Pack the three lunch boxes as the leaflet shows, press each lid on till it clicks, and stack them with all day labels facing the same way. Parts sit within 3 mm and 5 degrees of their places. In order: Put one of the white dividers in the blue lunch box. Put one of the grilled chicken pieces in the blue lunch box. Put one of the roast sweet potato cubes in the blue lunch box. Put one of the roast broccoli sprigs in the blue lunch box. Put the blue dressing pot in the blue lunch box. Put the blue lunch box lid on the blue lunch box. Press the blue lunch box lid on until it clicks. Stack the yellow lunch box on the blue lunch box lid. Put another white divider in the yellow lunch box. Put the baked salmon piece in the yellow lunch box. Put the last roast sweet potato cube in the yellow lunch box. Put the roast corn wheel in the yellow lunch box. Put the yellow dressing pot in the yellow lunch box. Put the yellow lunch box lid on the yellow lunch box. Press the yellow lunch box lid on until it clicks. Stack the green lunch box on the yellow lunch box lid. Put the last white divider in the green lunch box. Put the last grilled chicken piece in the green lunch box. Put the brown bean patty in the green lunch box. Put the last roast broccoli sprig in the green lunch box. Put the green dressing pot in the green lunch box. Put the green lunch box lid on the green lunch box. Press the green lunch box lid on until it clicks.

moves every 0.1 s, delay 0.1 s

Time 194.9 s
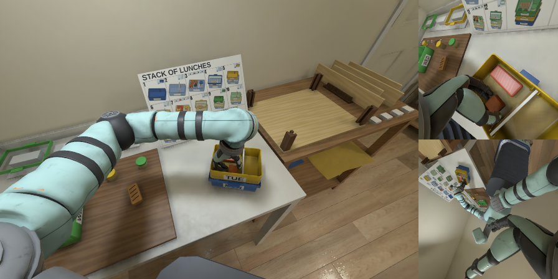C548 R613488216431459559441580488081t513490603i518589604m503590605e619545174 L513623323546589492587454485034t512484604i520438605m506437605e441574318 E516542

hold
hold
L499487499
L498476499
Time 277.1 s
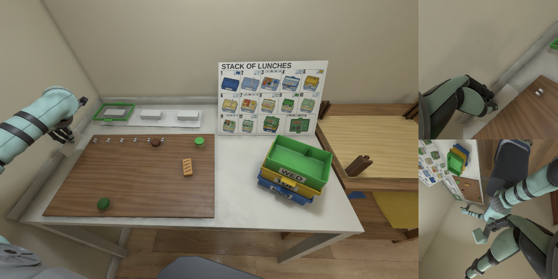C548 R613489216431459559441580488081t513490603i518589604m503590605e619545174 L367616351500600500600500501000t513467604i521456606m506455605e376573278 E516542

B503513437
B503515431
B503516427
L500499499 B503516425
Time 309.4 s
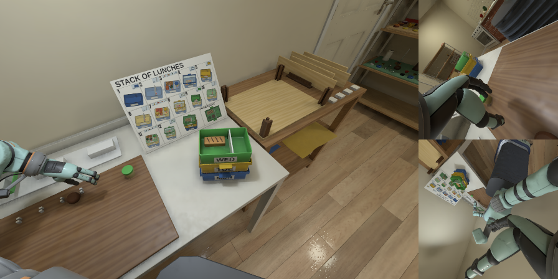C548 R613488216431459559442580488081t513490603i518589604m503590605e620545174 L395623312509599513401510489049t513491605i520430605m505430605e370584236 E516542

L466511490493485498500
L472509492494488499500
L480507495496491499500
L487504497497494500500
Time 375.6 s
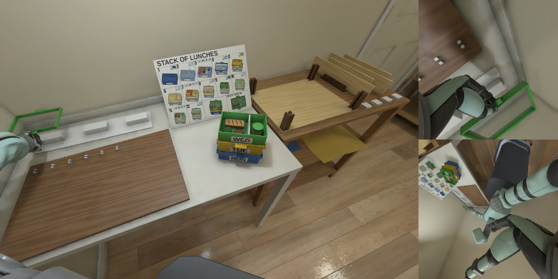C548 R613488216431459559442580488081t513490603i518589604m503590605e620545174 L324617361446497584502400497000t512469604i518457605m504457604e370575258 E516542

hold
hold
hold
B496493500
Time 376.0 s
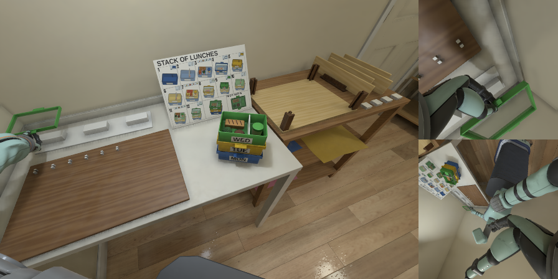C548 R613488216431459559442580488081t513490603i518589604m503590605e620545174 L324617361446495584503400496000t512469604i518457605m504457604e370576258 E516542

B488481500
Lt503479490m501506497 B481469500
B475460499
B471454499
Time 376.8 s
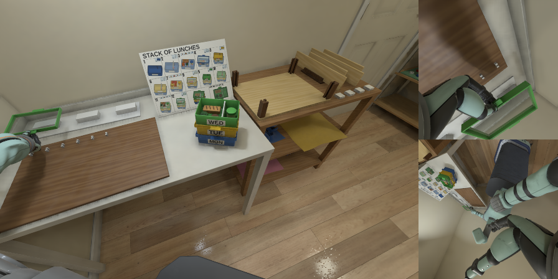C548 R613489216431458559441580488081t513490603i518589604m503590605e618545175 L323616361446495584503400495000t512469604i518458605m506457604e369576259 E516542

B490484499
Lt502478491m499505498
hold
hold
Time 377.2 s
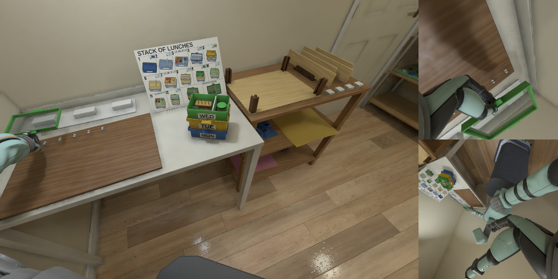C548 R613489216431458559441580488081t513490603i518589604m503590605e618545175 L323616361446494584503400495000t512469604i518458605m506457604e369576260 E516542

hold
hold
hold
hold
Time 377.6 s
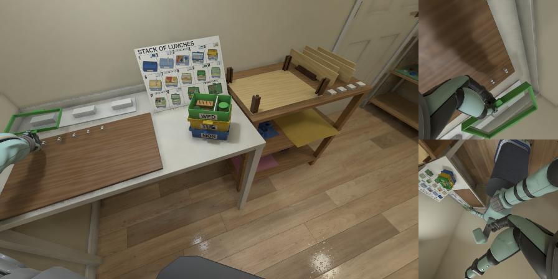C548 R613488216431459559442580487081t513490603i518589604m503590605e620545173 L324617361446495584503400496000t511469604i518458605m505456604e370576257 E516542

hold
hold
L508492500500501500500
L519485500500502500500
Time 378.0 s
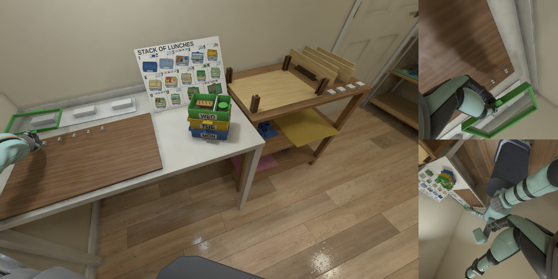C548 R613488216431459559442580488081t513490603i518589604m503590605e620545174 L324617361446495584503400496000t511469604i518458605m505456604e370576258 E516542

L533486501500503500500
L545489502501504500500
L552491502501504500500e501510492
L554491503500505500500e503512496
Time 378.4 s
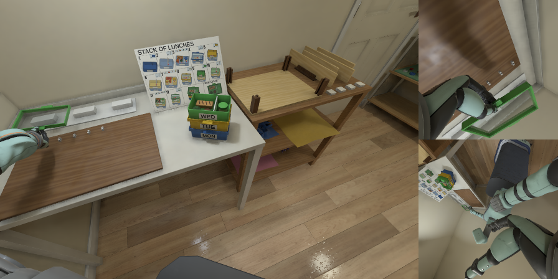C548 R613488216431459559442580488081t513490603i518589604m503590605e619545174 L337612362449495586503400496000t511469604i518458605m505456604e369575254 E516542

L554491504500505500500t504478490
L554491503501505500500
L555492503501505500500
L555492503500505500500
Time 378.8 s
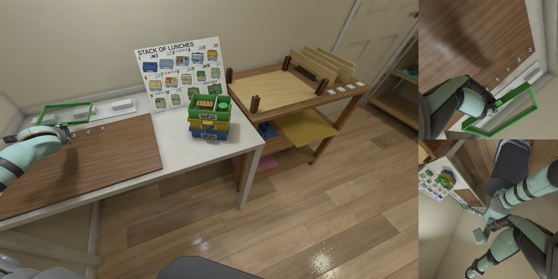C548 R613489216431459559442580488081t513490603i518589604m503590605e619545174 L361609363455495589503400495000t511469604i518458605m505456604e370580254 E516542

L555492503500505500500e508513514
L554492503500505499500e510515517
L554492504500505499500e511515519
L554491503500505500500
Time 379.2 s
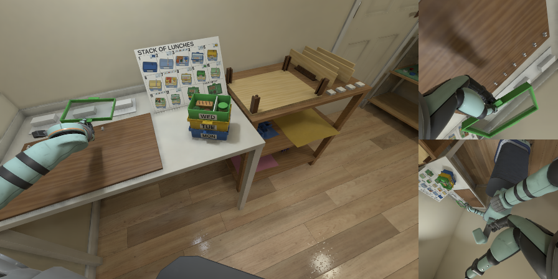C548 R613488216431459559442580488081t513490603i518589604m503590605e619545174 L385606364461495592502400495000t511469604i518458605m505456604e373585259 E516542

L554491503500505500500
L554492503500505500500
L554491503501505500500e525520527
L554491503501504499500
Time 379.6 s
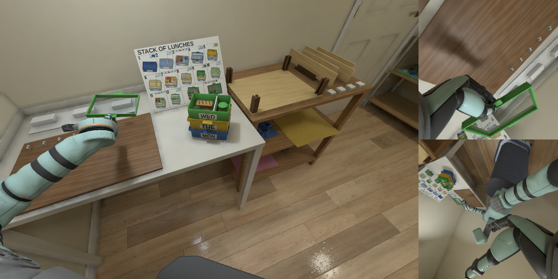C548 R613488216431459559442580488081t513490603i518589604m503590605e619545174 L409603366468495594502400496000t511469604i518458605m505456604e380591270 E516542

L554492502500504499500
L554491502500505500500
L553491503500505500500
L553492503500505500500
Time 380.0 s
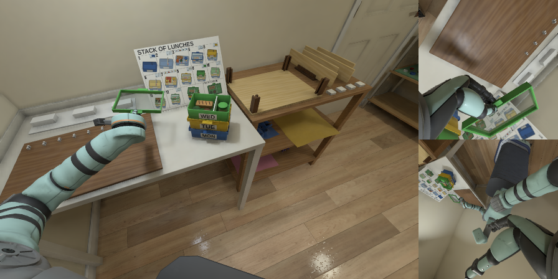C548 R613488216431459559442580488081t513490603i518589604m503590605e619545174 L433600367474495596502400495000t511469604i518458605m505456604e394599282 E516542

L553492502501505500500
L553491502501505499500e543510521
L552491502500505499500
L552492502500505500500
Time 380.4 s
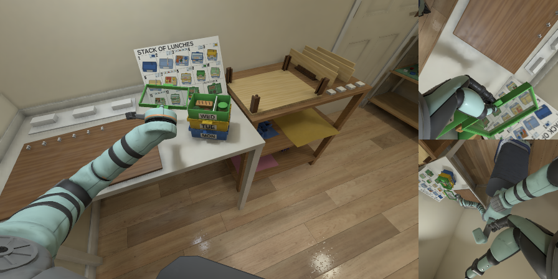C548 R613488216431459559442580488081t513490603i518589604m503590605e619545174 L457597369480495598501400495000t511469604i518458605m505456604e412604293 E516542

L552492502500505500500t505478490
L551492502500505500500
L545494502501504499500
L536498501501503499500
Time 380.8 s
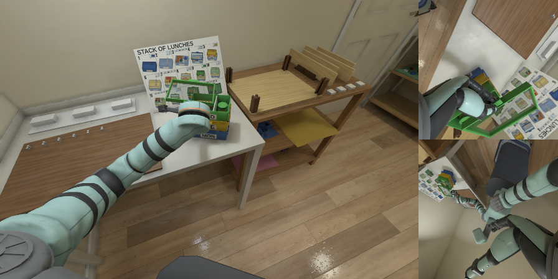C548 R613488216431459559441580488081t513490603i518589604m503590605e619545174 L481594370487495599501400495000t511469604i518458605m505456604e431604301 E516542

L523503500500503500500
L512507500
L504505500
hold
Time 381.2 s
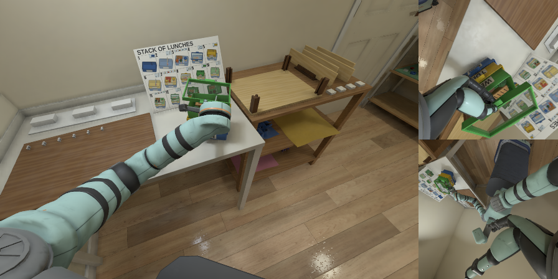C548 R613488216431459559441580488081t513490603i518589604m503590605e619545174 L493595371490495599501400495000t511469604i518458605m505456604e438603303 E516542

hold
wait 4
L498498499
hold
hold
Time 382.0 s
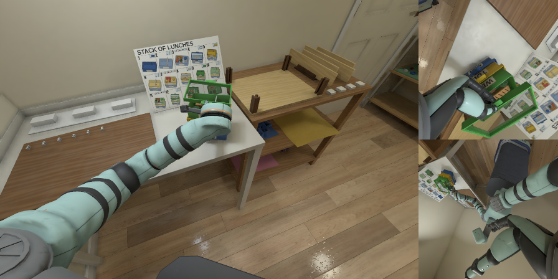C548 R613488216431459559442580488081t513490603i518589604m503590605e619545173 L493596371491495599501400495000t511469604i518458605m505456604e439603303 E516542

hold
L498503499500501497500
L497508498500502495500
L497509497501503495500
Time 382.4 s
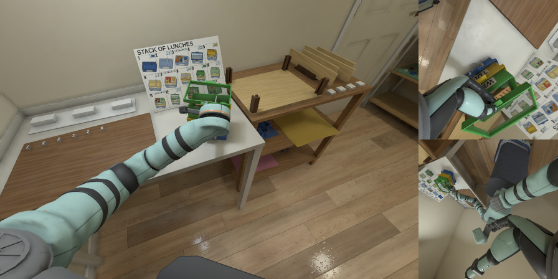C548 R613488216431459559441580488081t513490603i518589604m503590605e619545174 L493597371491495600498400495000t511469604i518458605m505456604e438603302 E516542

L498509496501503495500
L498509497500503495500
L498508498500503496500
L498508498
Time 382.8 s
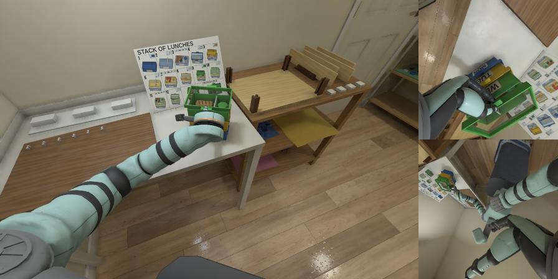C548 R613488216431459559442580488081t513490603i518589604m503590605e619545174 L492602370495495600491401495000t511469604i518458605m505456604e433604301 E516542

L498507499500500499500
L499504500500500499500
L499500501
L499498501498500500500
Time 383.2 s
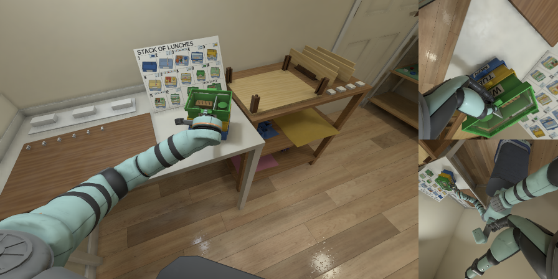C548 R613488216431459559441580488081t513490603i518589604m503590605e619545174 L492605370496495600489401495000t512469604i518458605m505456604e430605300 E516542

L499498500497500501500
L499498500496500501500
L499497500496500500500
hold
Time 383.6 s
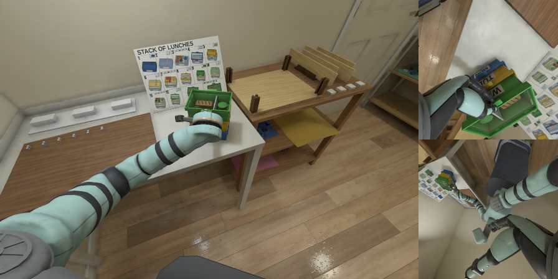C548 R613488216431459559442580488081t513490603i518589604m503590605e619545174 L492604370496500600490401500000t512469604i518458605m505456604e432605300 E516542

L499498499499500500500
hold
hold
Lt504483493i499509496m499505498
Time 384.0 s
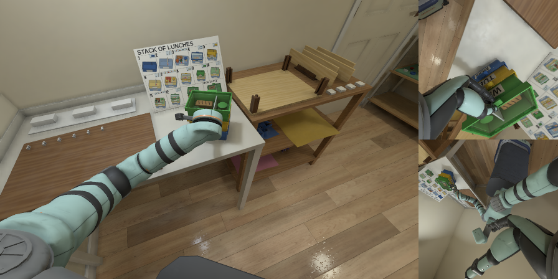C548 R613488216431459559442580488081t513490603i518589604m503590605e619545174 L492604370496502600490401502000t512469604i518458605m505456604e432605301 E516542

Lt501494498i500503499m500502499
Lt500501500i500499500m500499500
Lt500501500
Lt500501500i500498500m500497500
